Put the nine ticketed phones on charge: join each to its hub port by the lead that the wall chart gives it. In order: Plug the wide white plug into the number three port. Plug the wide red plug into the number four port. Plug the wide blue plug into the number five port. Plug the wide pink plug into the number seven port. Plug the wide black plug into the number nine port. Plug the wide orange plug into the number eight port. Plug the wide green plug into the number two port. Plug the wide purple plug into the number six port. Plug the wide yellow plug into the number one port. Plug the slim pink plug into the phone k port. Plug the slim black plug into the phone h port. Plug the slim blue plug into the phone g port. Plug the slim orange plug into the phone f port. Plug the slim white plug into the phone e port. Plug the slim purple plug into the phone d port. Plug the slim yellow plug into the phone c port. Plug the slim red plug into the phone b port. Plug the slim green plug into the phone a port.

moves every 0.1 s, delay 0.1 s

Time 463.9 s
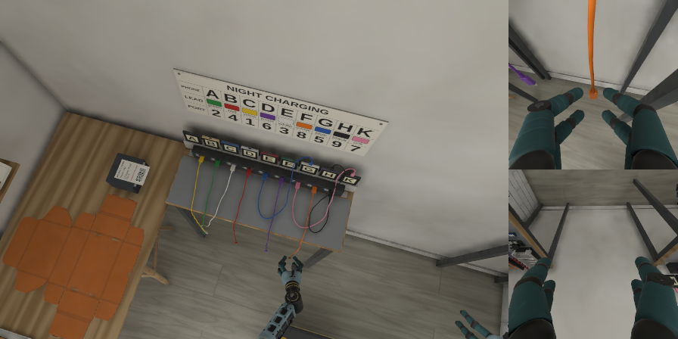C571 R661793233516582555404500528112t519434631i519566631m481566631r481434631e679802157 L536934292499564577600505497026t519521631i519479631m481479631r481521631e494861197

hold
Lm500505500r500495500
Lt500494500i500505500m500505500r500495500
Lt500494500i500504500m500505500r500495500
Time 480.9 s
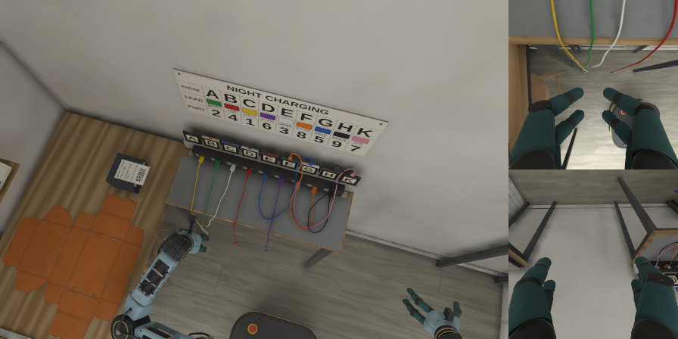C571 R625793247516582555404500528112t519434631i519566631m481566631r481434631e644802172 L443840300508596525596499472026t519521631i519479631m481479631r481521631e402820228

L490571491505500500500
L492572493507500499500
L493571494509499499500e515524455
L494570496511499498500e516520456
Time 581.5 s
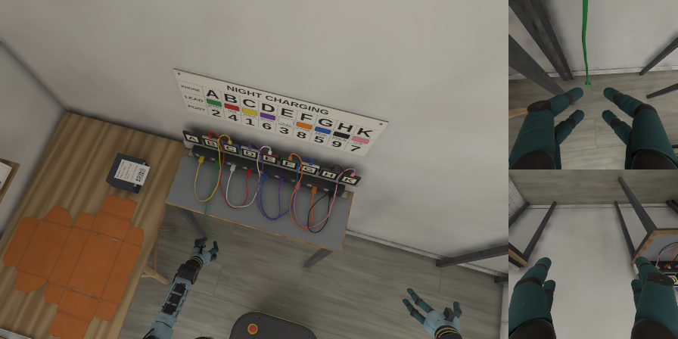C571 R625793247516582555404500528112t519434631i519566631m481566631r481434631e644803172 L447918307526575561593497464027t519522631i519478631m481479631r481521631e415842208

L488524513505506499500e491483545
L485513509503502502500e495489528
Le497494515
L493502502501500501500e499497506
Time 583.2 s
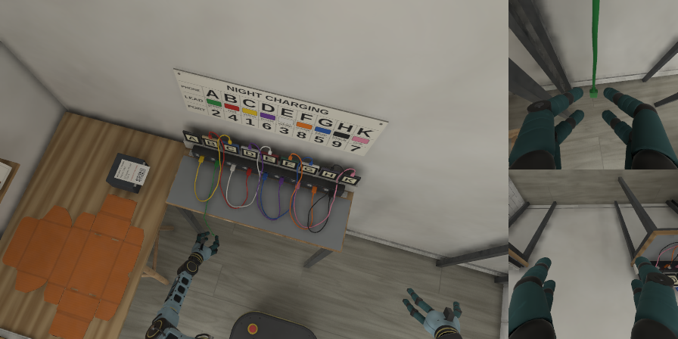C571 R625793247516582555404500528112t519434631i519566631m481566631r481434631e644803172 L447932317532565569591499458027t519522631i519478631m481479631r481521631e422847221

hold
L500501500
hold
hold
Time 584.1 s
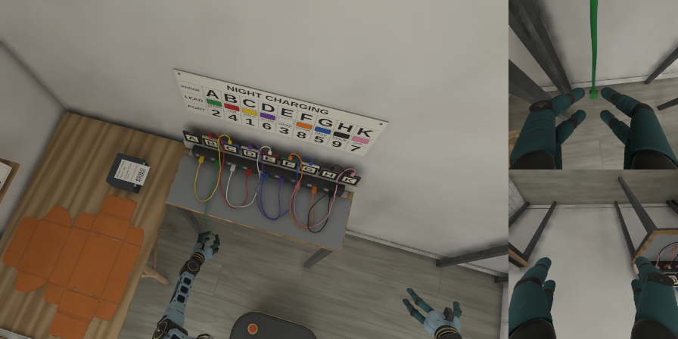C571 R625793247516582555404500528112t519434631i519566631m481566631r481434631e644803172 L448934318531564570592500460020t519518631i519481631m481482631r481518631e426850220

Lt500495500i500504500m500505500r500495500
Lt500495500i500504500m500505500r500495500
Lt500494500i500504500m500505500r500495500
Lt500494500i500504500m500505500r500495500
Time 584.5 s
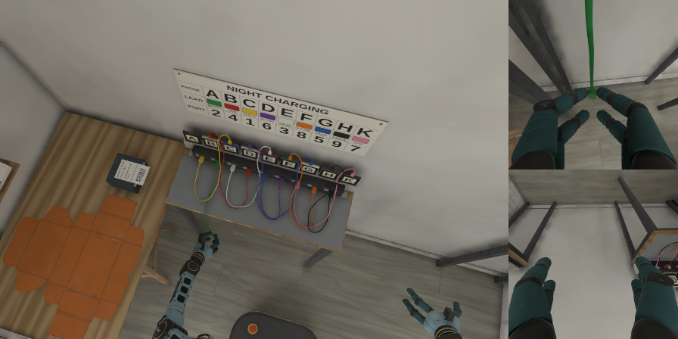C571 R625793247516582555404500528112t519434631i519566631m481566631r481434631e644803172 L448934318531564570592500460011t519512631i519485631m481487631r481512631e426850220

Lt500500499i500499500m500505500r500495500
Lt500501499m500505500r500495500
Li500500499m500505500r500495500
Lt500488496i500516494m500512494r500488494
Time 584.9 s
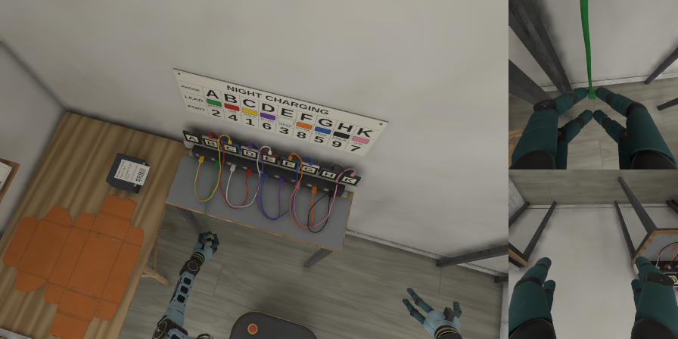C571 R625793247516582555404500528112t519434631i519566631m481566631r481434631e644803172 L448934318531564570592500460011t519511631i519484631m481493631r481507631e426850220

Lt500479490i500529485m500524484r500476484
Lt500474485i500537477m500532475r500468475
Lt500476486
Lr500470477
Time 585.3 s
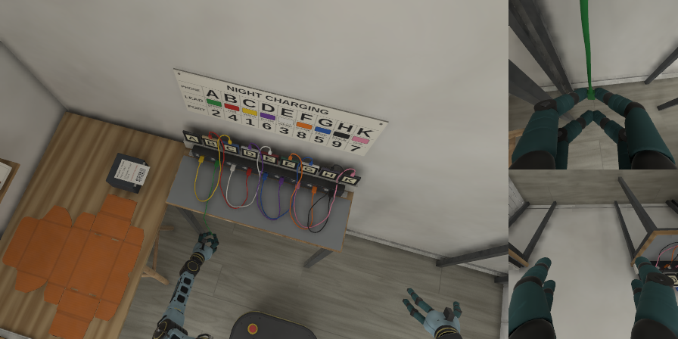C571 R625793247516582555404500528112t519434631i519566631m481566631r481434631e644803172 L448934318531564570592500460005t519507630i519486631m481495630r481505630e426850220

Lm500530477
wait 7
L500500500
hold
hold
hold
hold
Le505504496
Le508506494
L498499498499499500500
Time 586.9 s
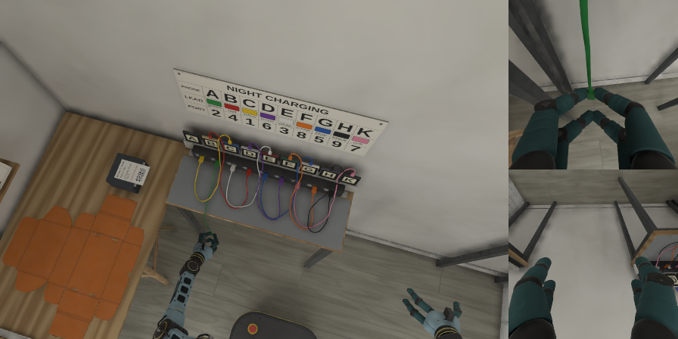C571 R625793247516582555404500528112t519434631i519566631m481566631r481434631e644803172 L448934318531564570592500460005t519507630i519486631m481495630r481505630e426850220

L496498494498497501500
L494498488496495502500e483490495
L495496483495493501500e487493486
L493494479493491501500e502503471
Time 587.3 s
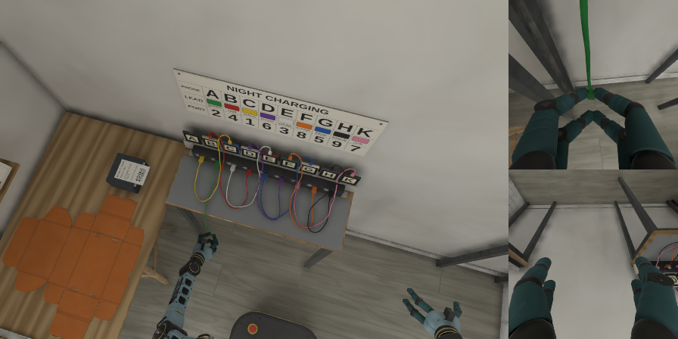C571 R625793247516582555404500528112t519434631i519566631m481566631r481434631e644803172 L447934316529566570593500462005t519507630i519486631m481495630r481505630e425850219

L488491474490487502500e517512458
L479489471487484504500
L471486472484482505500
L467483475483481505500
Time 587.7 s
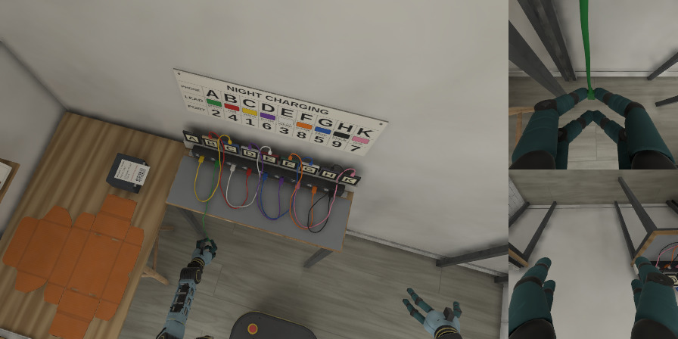C571 R625793247516582555404500528112t519434631i519566631m481566631r481434631e644803172 L445932309521573565596498472005t519507630i519486631m481495630r481505630e427851208

L466480480482482504500
L467476485481483504500
L469469489481485503500
L472461491481486502500
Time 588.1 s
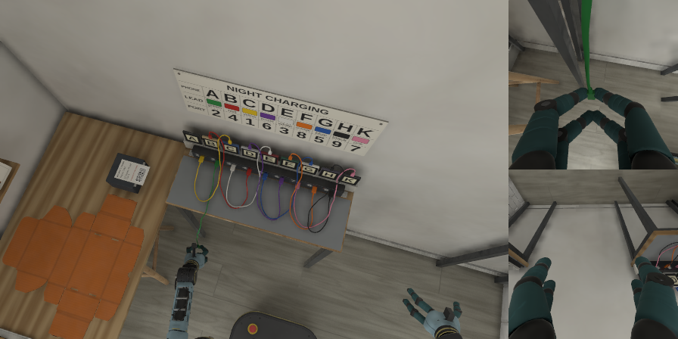C571 R625793247516582555404500528112t519434631i519566631m481566631r481434631e644803172 L434926302506585553600498492005t519507630i519486631m481495630r481505630e431853201

L475451492481488500500
L478443493481489499500
L481436494483490499500
L485432495484492499500t500478487i500537476e479487522
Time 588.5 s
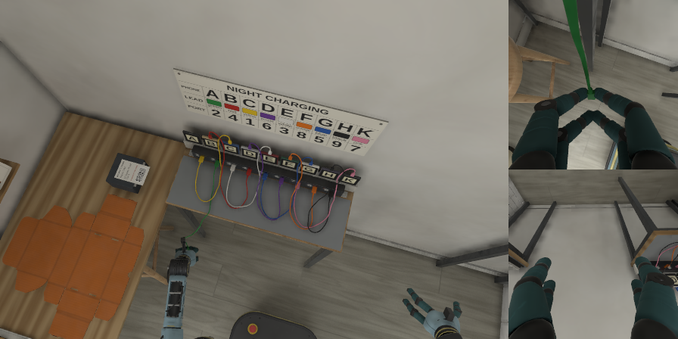C571 R625793247516582555404500528112t519434631i519566631m481566631r481434631e644803172 L426912299498594535600499506005t519507630i519486631m481495630r481505630e427851204

L488429497487494499500e479486523
L492428498491496499500e480486523
L496427500
L499427500
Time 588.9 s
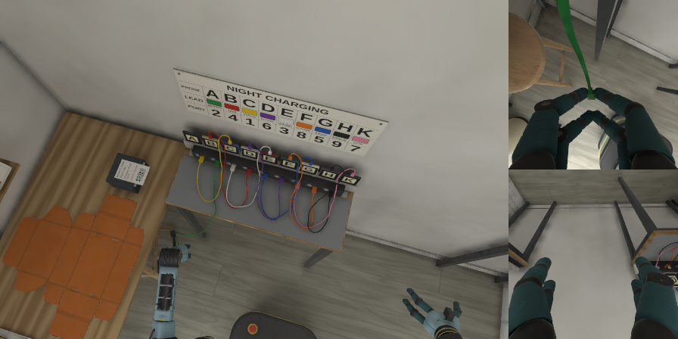C571 R625793247516582555404500528112t519434631i519566631m481566631r481434631e644803172 L421891297496598521599500515005t519508630i519486631m481495630r481505630e421847210

L500427502499500499500e479480522
L501428503500501499500e470469520
L502429506503502500500e463458518
L503430509505504500500e464455517
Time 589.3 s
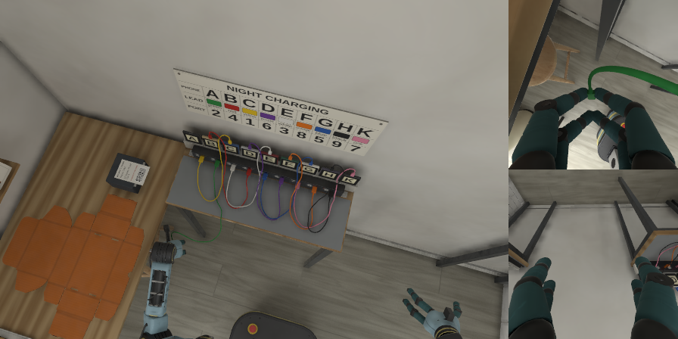C571 R625793247516582555404500528112t519434631i519566631m481566631r481434631e644803172 L420871298496598520599500517005t519508630i519486631m481495630r481505630e415842216

L506432514509506500500e473461518
L507433520512509499500
L508435525516511500500
L508436530519512500500
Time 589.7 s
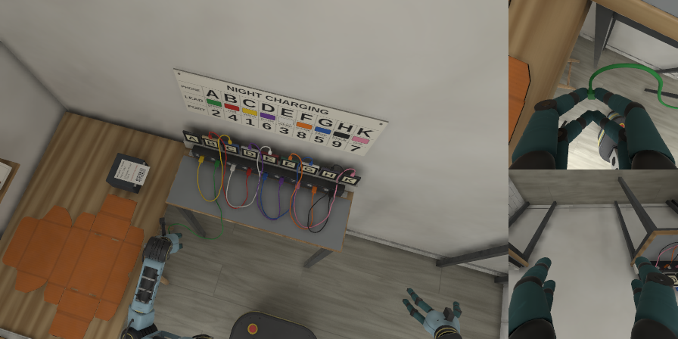C571 R625793247516582555404500528112t519434631i519566631m481566631r481434631e644803172 L421849301496596527599500513005t519508630i519486631m481495630r481505630e405829221

L508438532520513500500
L508441535521513500500
L508445538522513499500
L508450542523512499500e496481515
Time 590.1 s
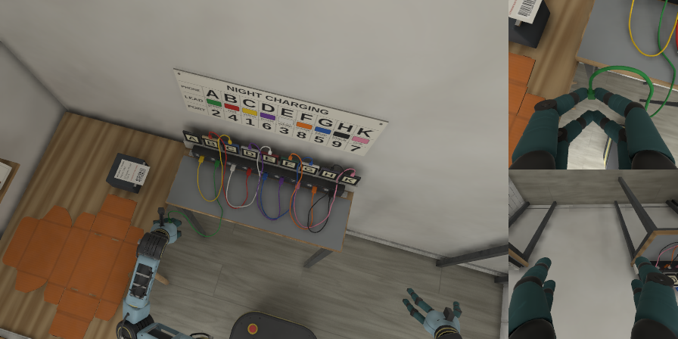C571 R625793247516582555404500528112t519434631i519566631m481566631r481434631e644803172 L424827313502588547600499498005t519508630i519486631m481495630r481505630e404823228

L509457548523511498500
L509463553523511497500
L510468557523511496500
L511472559522510496500
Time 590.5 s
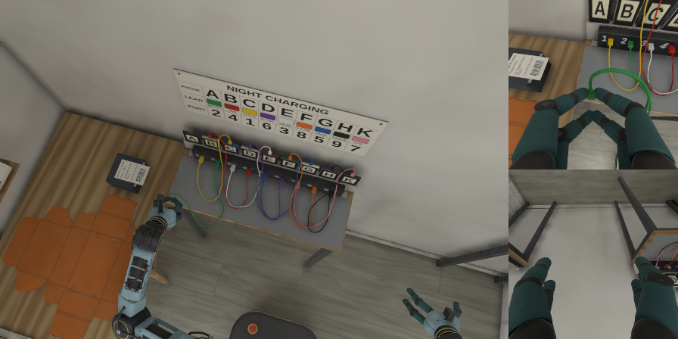C571 R625793247516582555404500528112t519434631i519566631m481566631r481434631e644803172 L427812328510575566599499485005t519508630i519486631m481495630r481505630e402816234

L512476560519509496500
L510481559516506497500
L507487558511504498500e518491538
L506491557e533509549
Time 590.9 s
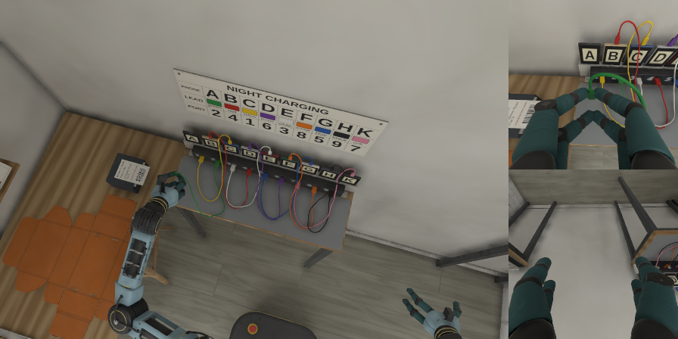C571 R625793247516582555404500528112t519434631i519566631m481566631r481434631e644803172 L432804347521560577597499475005t519508630i519486631m481495630r481505630e402807240

L511494560503502500500t499477486i500536477e545510558
L515497562500501501500
L517498560499501502500
L518500556497500502500
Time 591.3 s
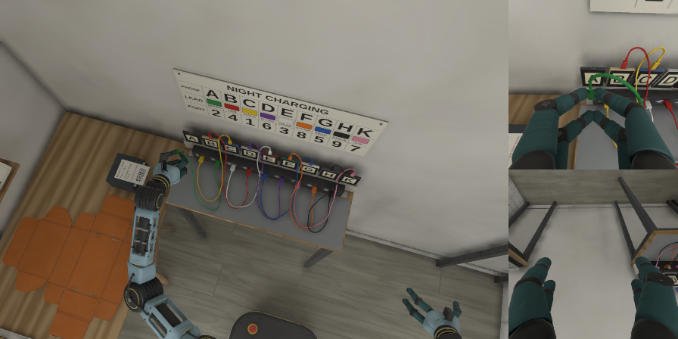C571 R625793248516582555404500528112t519434631i519566631m481566631r481434631e644803172 L433802366523557579596499473005t518507630i519486631m481495630r481505630e414809257

L516502548497500503500
L514503540497500503500
L511503529
L508503520498499502500
